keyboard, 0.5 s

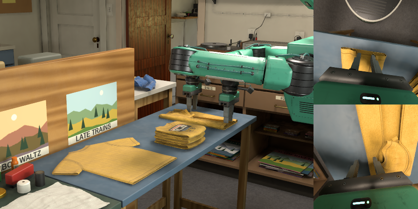R 177 548 2032, 1 100 -1, -55 0 -83, 44. L 322 545 1838, -1 100 1, -56 0 -83, 31. Base. Camera 579, 0 25 97, 100 -1 0

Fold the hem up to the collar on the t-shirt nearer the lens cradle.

R> d5 r15 w1 e5 x3 L> a2 r9 s2 e1
